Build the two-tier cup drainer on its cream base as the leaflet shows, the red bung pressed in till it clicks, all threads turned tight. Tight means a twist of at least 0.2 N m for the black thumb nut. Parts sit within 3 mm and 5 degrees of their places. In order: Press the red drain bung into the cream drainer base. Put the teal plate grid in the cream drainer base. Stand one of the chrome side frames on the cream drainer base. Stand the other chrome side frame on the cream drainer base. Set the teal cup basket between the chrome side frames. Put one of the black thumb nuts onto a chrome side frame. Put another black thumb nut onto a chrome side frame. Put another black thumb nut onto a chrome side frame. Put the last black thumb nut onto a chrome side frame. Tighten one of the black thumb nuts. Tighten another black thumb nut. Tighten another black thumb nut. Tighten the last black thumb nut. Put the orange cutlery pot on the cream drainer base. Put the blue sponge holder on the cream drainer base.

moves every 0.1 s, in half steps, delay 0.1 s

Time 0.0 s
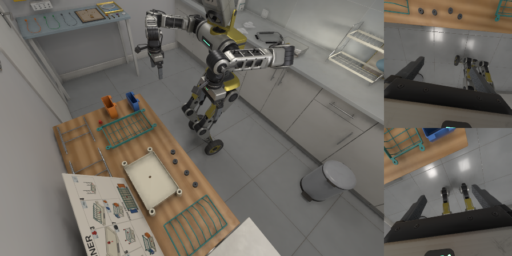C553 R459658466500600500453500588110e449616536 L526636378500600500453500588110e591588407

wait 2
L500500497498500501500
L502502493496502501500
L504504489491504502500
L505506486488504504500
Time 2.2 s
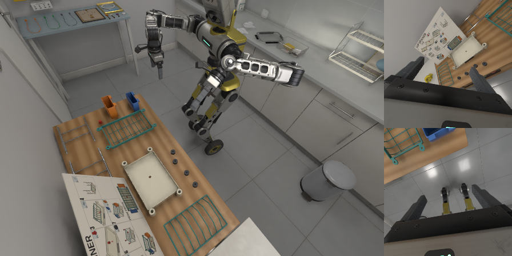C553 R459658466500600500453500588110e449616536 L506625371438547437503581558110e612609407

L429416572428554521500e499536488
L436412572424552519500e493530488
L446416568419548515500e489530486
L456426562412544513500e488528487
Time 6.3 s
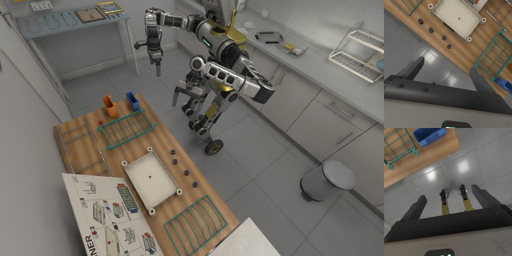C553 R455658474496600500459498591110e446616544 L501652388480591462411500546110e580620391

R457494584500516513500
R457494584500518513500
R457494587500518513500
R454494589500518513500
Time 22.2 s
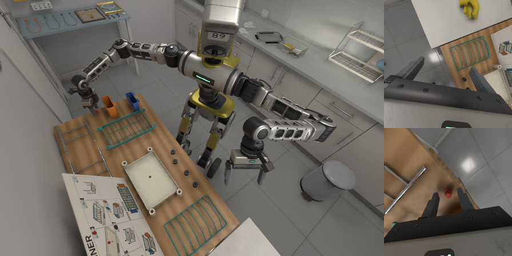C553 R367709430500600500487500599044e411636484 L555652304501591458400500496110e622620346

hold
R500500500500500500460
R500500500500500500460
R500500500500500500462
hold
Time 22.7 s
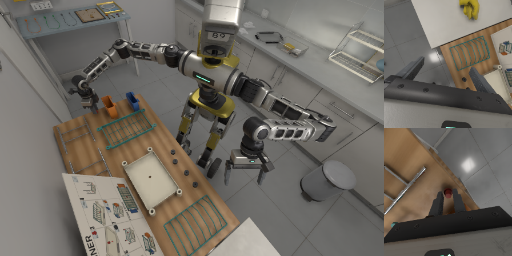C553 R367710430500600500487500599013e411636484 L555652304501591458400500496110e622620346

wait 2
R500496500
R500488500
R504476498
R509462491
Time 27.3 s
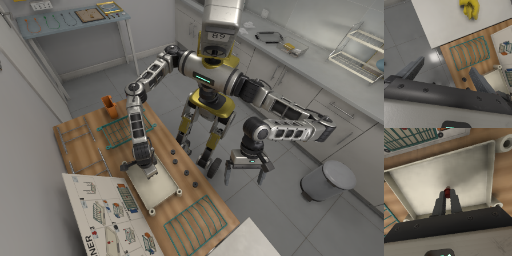C553 R463704331500600500440500580012e445640400 L555652304501591458400500496110e622620346

R500524500
R500520502
R500518500
R500520500
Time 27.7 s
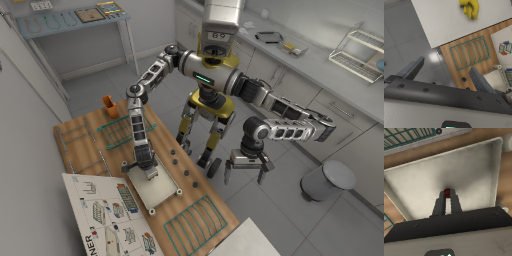C553 R463708331500600500440500580012e446642400 L555652305501591458400500496110e622620346

R500522500
R500522500
R500518500
hold
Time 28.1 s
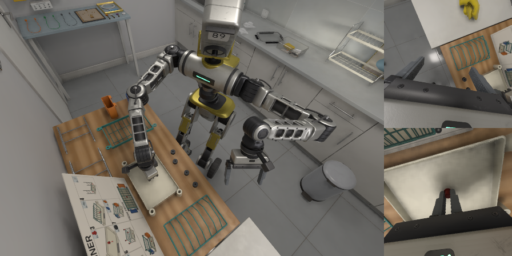C553 R463709331500600500440500580012e447643400 L555652305501591457400500496110e622620346

hold
R500516500
R500512500
R500506500
R502502500
R502498500
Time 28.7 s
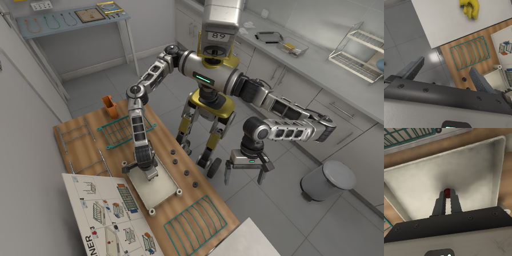C553 R463709331500600500440500580012e446643400 L555652305501591458400500496110e622620346

R502496500
hold
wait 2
R500496500500500500532 L500500500500500500466
hold
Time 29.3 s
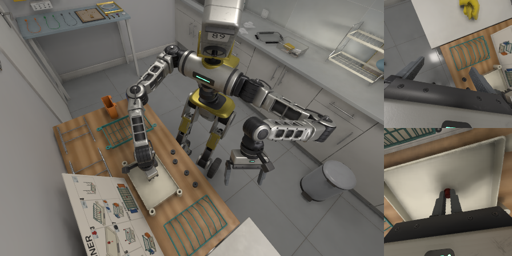C553 R463709331500600500440500580012e446643400 L555652304501591458400500496110e622620346

hold
hold
R498496500 L498504498
R500490500 L491510495502496502500
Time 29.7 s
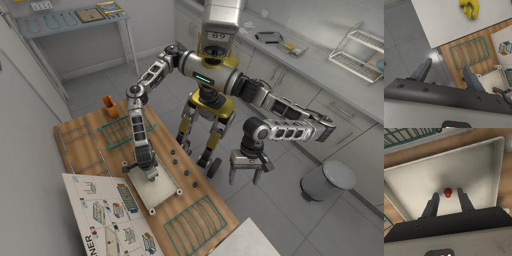C553 R463709331500600500440500580044e446643400 L555652304501591458400500496076e622620346

R498478502 L480522488506492503500
R495464507500500502500 L469536480511486505500
R484452518498502504500 L458546471515482508500
R474446531498504504500 L448554466517480510500
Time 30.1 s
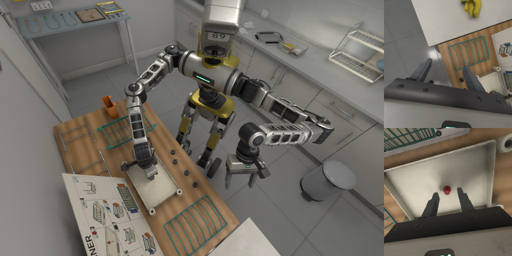C553 R462704332499600500440500580044e444640401 L551656302502592462401498490076e618620343

R459448545499504506500 L443558465517478508500
R450452556497506508500 L443560463517476508500
R443456565495506511500 L445560462519476508500
R440458568495506511500 L445558464519476506500
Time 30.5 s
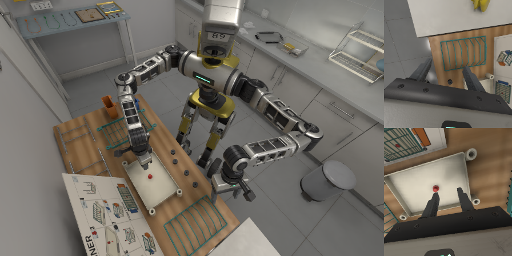C553 R454692341494600498443499582044e432634410 L539669294501597475404494473076e605621336

R440458570497508510500 L443558465519476506500
R440456570495508511500 L443560463517476506500
R440458570495506511500 L447556464517478504500
R442458568497506508500e463470575 L452548468514480502500
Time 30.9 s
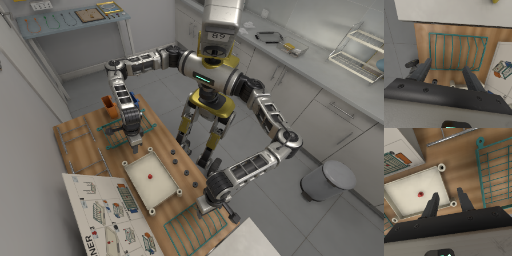C553 R441683356486599494447498585044e419628425 L527682286501600490411496454076e587626331

R442458566495508509500 L461536475510484503500
R443460565495508511500 L476524485506490501500
R444458567495506511500 L489510491502494500500
R442456568495506511500 L496504497
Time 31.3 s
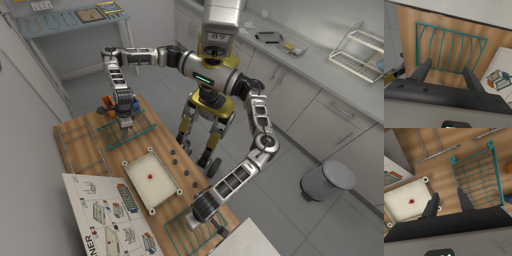C553 R429674371478597490452498588044e412623442 L519691280500600500417500444076e571631330

R440456570495508511500
R440456570495508511500
R440456570495506509500
R442456568495506509500
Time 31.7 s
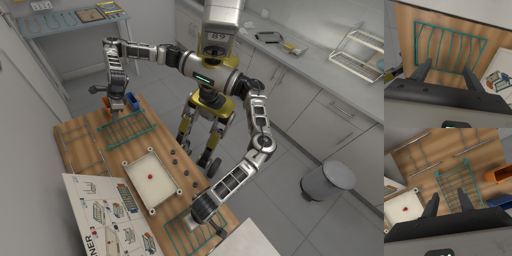C553 R416664386470594487457498590044e409621461 L518691280500600500418500443076e570631330

R445460561495506509500
R454466552495506509500
R465474541497504506500
R477484527498502504500
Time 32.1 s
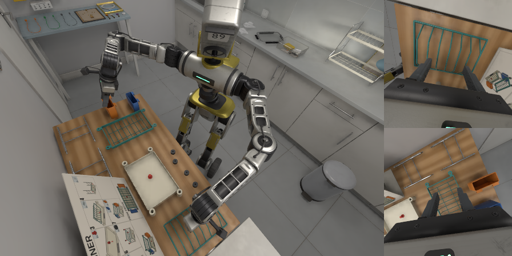C553 R403654401462591484461500592044e410622479 L518691280500600500418500443076e570631330

R488492514498502502500
hold
hold
R500500500
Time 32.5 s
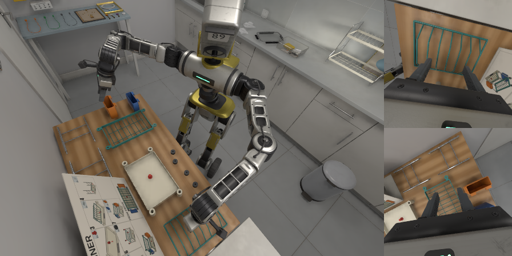C553 R401653404461591484462500592044e410623481 L518691280500600500418500443076e570631330

hold
L500504500
L500512500502500502500
L502522500
L502530502
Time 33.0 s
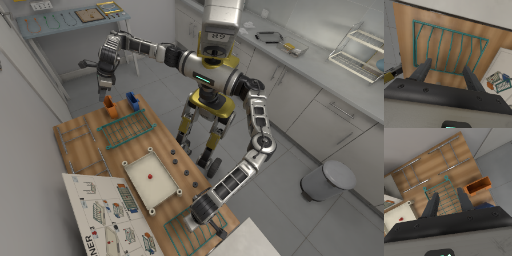C553 R401653404461591484462500592044e410623481 L518693280500600500418500443076e570632330

L502534502
L500532500
L500528500
L500526500
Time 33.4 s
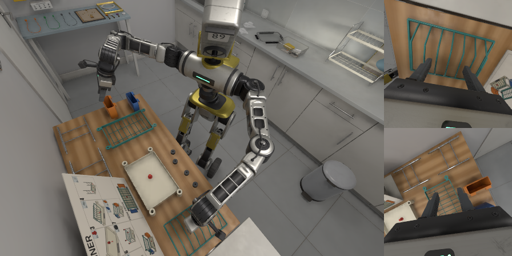C553 R401653404461591484462500592044e410623481 L518700280500600501418500443076e570635330

L500520500
L500512500
L500508500
hold
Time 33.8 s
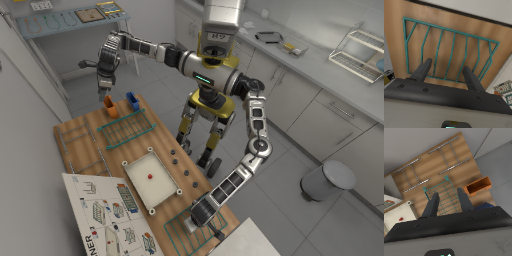C553 R401653404461591484462500592044e410623481 L519704280500600500418500443076e569637330

hold
hold
L500498500500500500460
L500498500500500500460
L500500500500500500460
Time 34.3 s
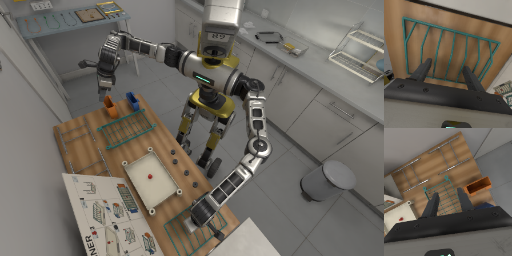C553 R401653404461591484462500592044e410623481 L518704280500600501418500443074e569637330

L500500500500500500490
L500496500500500500490
L500490500500500500490
L498476502500502500500
L495460505500504500500e502472498
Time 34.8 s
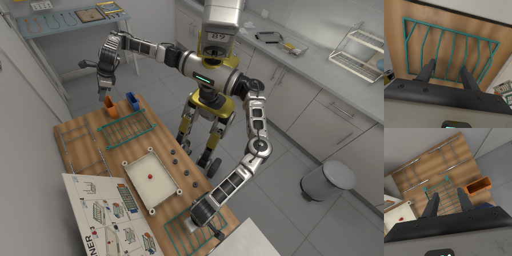C553 R401653404461591484462500592044e410623481 L518703280500600501418500443061e569637330

L489446509500510500500
L480438517500516500500
L473444525500522500500
L464454533500530500500
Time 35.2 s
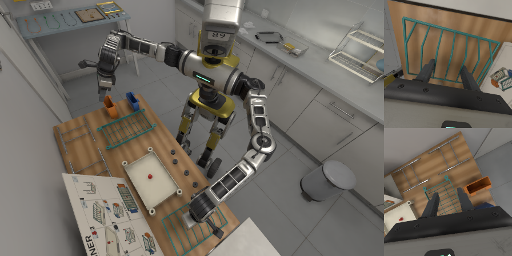C553 R401653404461591484462500592044e410622481 L516692282500600500414500449061e570631330

L458468537500534500500
L454482540500536500500
L453492540500536500500
L454492540500538500500
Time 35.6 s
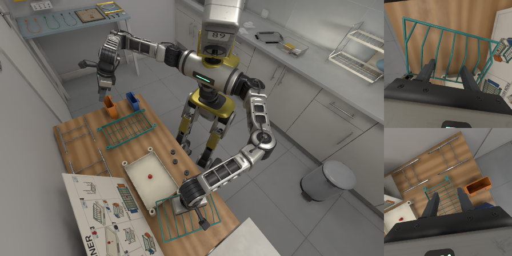C553 R401653404461591484462500592044e410622481 L507685290500600500404500472061e567627330

L455492542500538502500
L455494542502538502500
L453496542502538500500
L453496542500538500500
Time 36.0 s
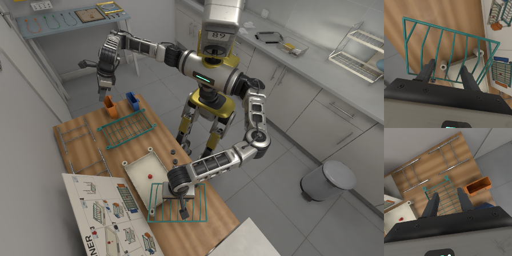C553 R401653404461591484462500592044e410622481 L497684299499600501400499501061e562627331

L453498542500538500500
L453500540500538500500
L453504540500538500500
L453504542500536502500
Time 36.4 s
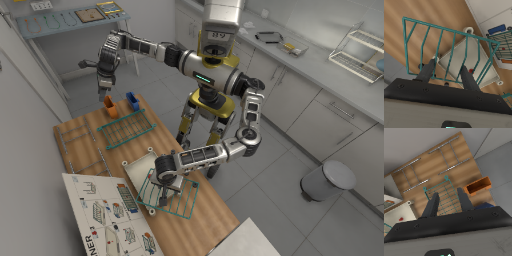C553 R401653404461591484462500592044e410622481 L487684309500600501405500530061e554627333

L455504542500536502500
L455506542500538500500
L454508540500538500500
L454512540498536500500
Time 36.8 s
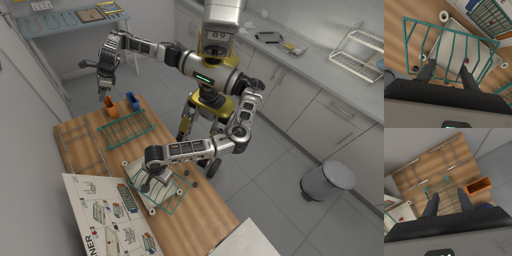C553 R401653404461591484462500592044e410622481 L476685318500600501417499556061e546628336

L458518535498532500500
L465524530500528500500
L475524523500522502500
L484522514500514502500
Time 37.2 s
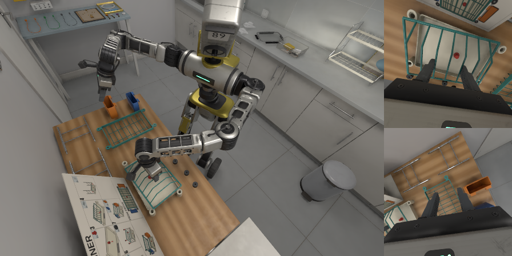C553 R401653404461591484462500592044e410622481 L467689326500600500434500575061e538630340

L491514507500506500500
hold
hold
hold
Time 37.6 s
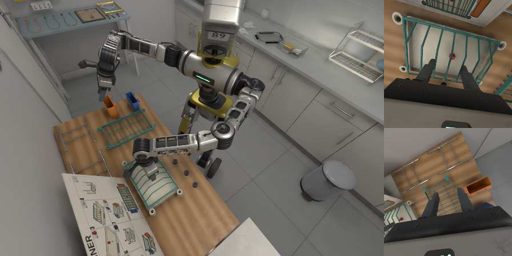C553 R401653404461591484462500592044e410622481 L465692328500600500439499579061e536632341

L500504500
L500510502
L500518502500500498500
L500524502
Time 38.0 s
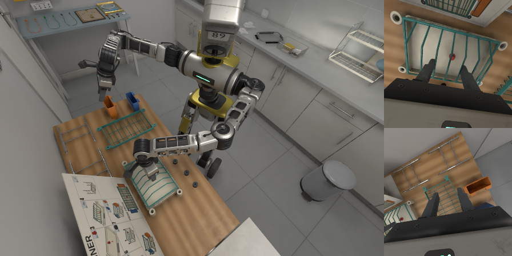C553 R401653404461591484462500592044e410622481 L465694328500600500439499579061e536632341

L500526500
L500526500
L500524500
L500520500
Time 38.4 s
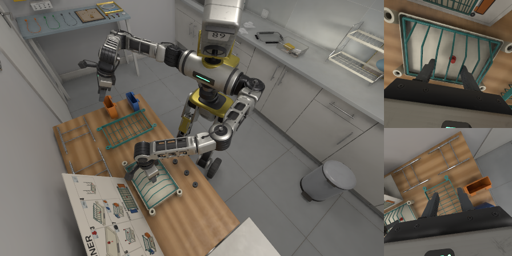C553 R401653404461591484462500592044e410622481 L465700328500600500439500579061e535635342

L500512500
L500506500
hold
hold
L500502500500500500515
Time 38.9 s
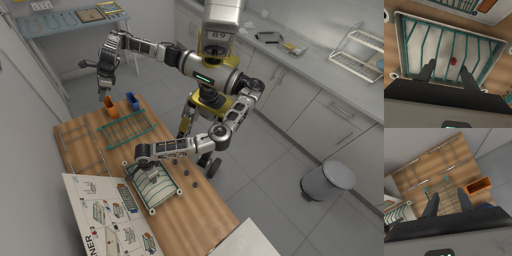C553 R401653404461591484462500592044e410622481 L465702328500600500439500579061e535637343

hold
hold
hold
L500496500
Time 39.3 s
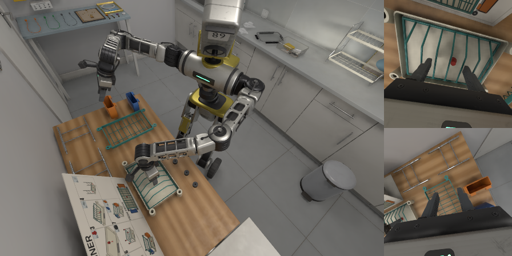C553 R401653404461591484462500592044e410622481 L465702328500600500439500579076e535637343

L500490500
L502478500
L504466500
L514456496498496500500
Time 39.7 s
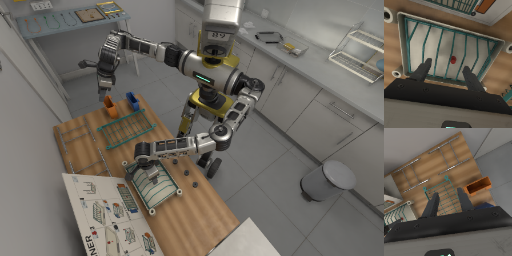C553 R401653404461591484462500592044e410622481 L465699328500600500439500579076e535636342

L527450493496492498500
L545450488494488499500
L559456485492482501500
L572460481490478501500
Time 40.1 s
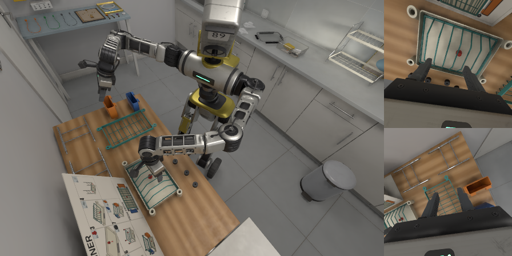C553 R401653404461591484462500592044e410622481 L473688326501600496433503575076e542629338

L582462480490476501500
L586464479490474501500
L590464477488472501500e587468485
L592464475488472501500
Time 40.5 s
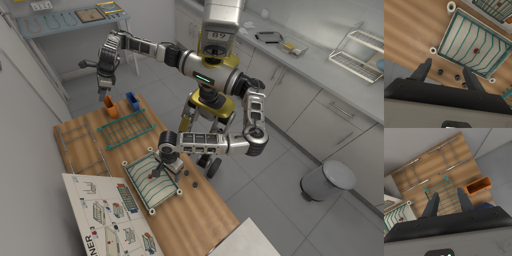C553 R401653404461591484462500592044e410622481 L491680322500599488420507560076e560624332

L590462477488472503500
L590462477488474503500
L590462477488474503500
L590462475487472506500
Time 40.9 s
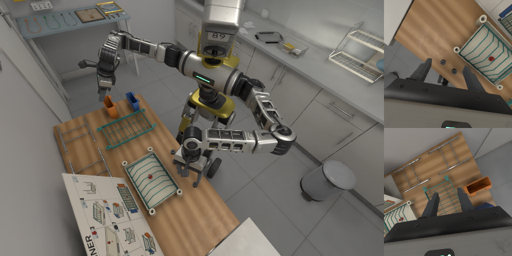C553 R401653404461591484462500592044e410622481 L511672316501598479410510542076e580618331

L592462477487472506500
L592462477487474506500
L590462477489474507500
L588464477489474507500
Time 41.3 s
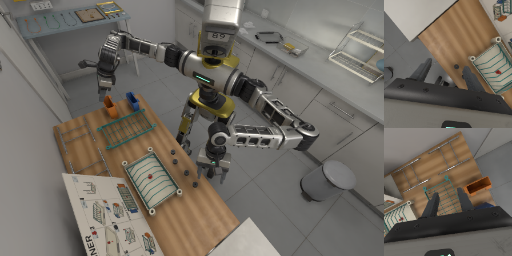C553 R401653404461591484462500592044e410622481 L531663311501595469403508521076e600617335

L584464478489476507500
L578468480489478507500
L568470482489480507500
L553478486493486505500
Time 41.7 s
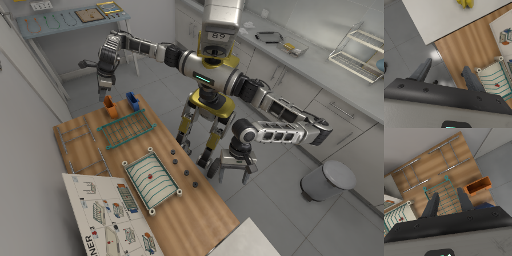C553 R401653404461591484462500592044e410622481 L549655306501592461400502503076e616619342

L535486492496490502500
L520492496498494500500
hold
hold
